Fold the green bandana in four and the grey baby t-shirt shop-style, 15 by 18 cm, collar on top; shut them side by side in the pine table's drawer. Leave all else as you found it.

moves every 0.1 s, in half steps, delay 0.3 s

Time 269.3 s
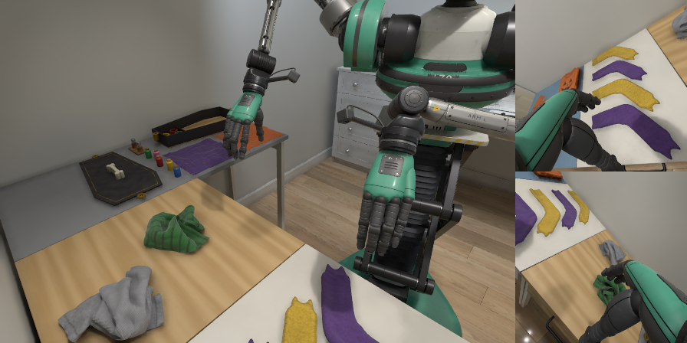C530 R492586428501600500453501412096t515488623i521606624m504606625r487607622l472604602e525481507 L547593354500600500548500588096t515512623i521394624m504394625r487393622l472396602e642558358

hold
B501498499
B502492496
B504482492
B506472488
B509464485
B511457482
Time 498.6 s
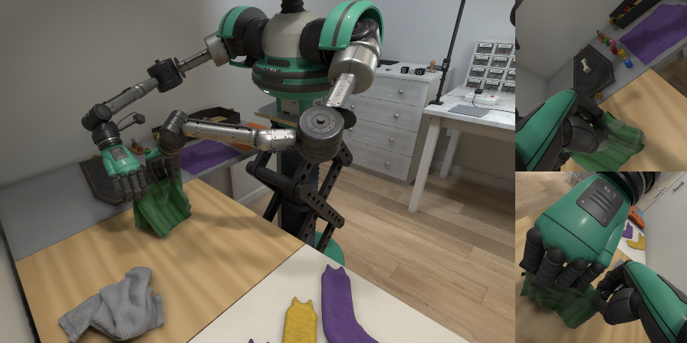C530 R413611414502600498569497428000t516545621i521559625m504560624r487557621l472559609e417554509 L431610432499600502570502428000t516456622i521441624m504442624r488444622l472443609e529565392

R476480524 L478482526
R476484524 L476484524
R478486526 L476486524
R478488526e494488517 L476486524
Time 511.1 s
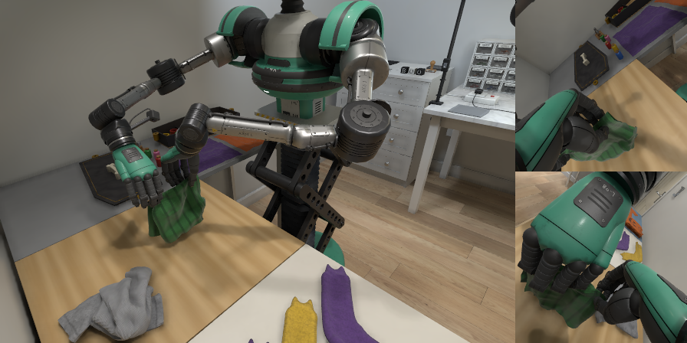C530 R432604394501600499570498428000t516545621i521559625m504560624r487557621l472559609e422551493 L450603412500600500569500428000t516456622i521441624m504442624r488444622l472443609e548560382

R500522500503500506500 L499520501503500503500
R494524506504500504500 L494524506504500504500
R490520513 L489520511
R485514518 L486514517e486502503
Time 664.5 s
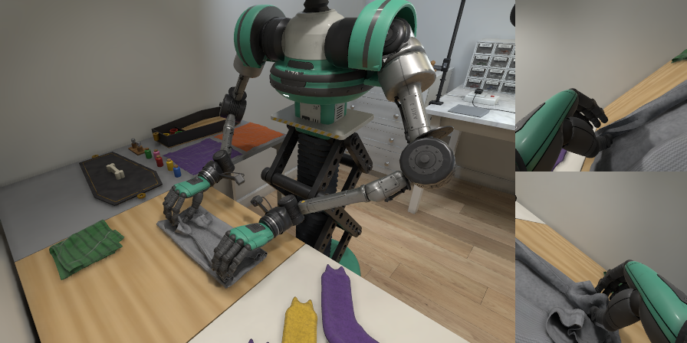C530 R438635413462582457445443439022t515528624i521565626m504565625r488565622l472567610e470593533 L472636370446571454554571545019t515470625i521437626m504436626r488436622l472434609e582578379

R507484513501498499500 L516488513504502496500t500502500m500498500
R506480514503496497500m500501500r500501500 L517484511504504493500
R500474517506494494500 L520478514507508490500
R496468518507494493500 L523474514508510489500
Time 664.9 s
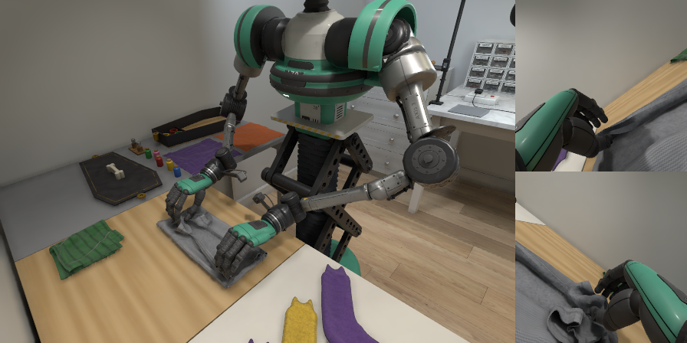C530 R439633414462582457445443439022t515528624i521565626m504565625r488566622l472567610e470592535 L474635372447572455555570546019t515470625i521436626m504436626r488436622l472434609e584578379

R493466521508492494500e459466524 L524472510508512489500
R492466523507492496500t500498500i500502500m500503500r500502500l500502500e456462524 L525472503508512489500t500501500i500498500m500499500r500498500l500499500
R487468524508486494500t500494500i500506500m500506500r500506500l500506500e449452529 L525474494508516489500t500504500i500496500m500496500r500496500l500496500
R483472526508480494500 L524474487508520486500
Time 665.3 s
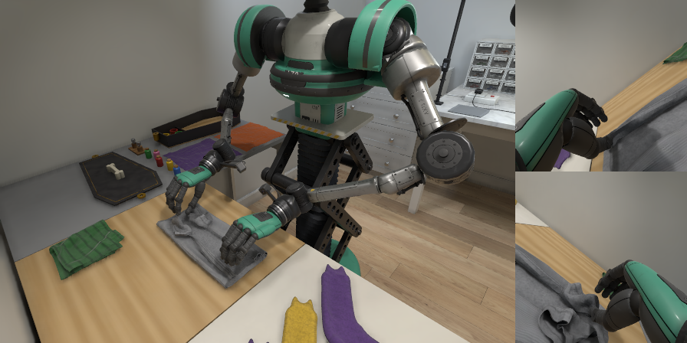C530 R440629418466584459446446435023t515528624i521566626m504566626r488567622l472569610e466589539 L478631374449577461561564546022t515472625i521435626m504434626r488434622l472432609e590573377

R476474530511474494500 L527476481507524484500
R471474533511474494500 L531474480506524486500
R466476537511474494500 L535476479506524486500
R464478540511474494500 L539476477507524484500
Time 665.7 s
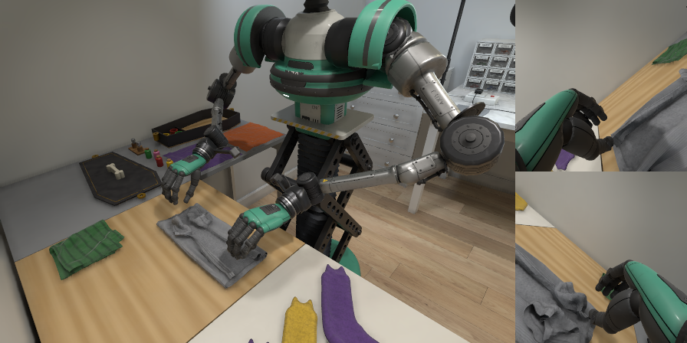C530 R438623423473588461451452427033t515523624i521571626m504571626r488571622l472573610e457579544 L483627374452583471571556542029t515475625i521431626m504431626r488431622l472429609e597564372

R458478543511472494500 L544476473507526484500
R454480544511472494500 L546476473507526484500
R452482543510476496500 L545478474506522486500
R458486540508480494500 L539482477506518489500
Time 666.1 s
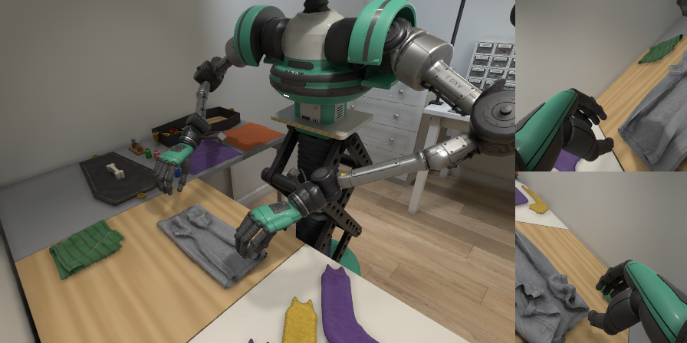C530 R432618430483592464464460416035t515522624i521572626m504572626r488573622l472574610e446562551 L490622370457589482583546531030t515476625i521431626m504430626r488430622l472428609e605552370

R466490531507486496500 L532486481504514490500
R476492521504490496500 L524490484503510494500
R489496511501494499500 L513494493503506497500
hold
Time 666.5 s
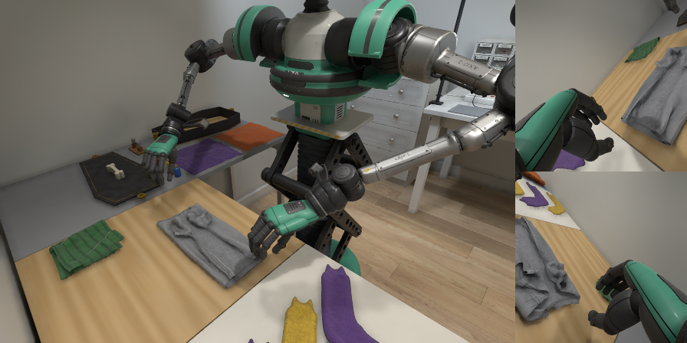C530 R424615439492594468478467408035t515522624i521572626m504572626r488573622l472574610e440545554 L499618366464593491591537519030t515476625i521431626m504430626r488430622l472428609e613541371

R500500500
L500500500
hold
hold
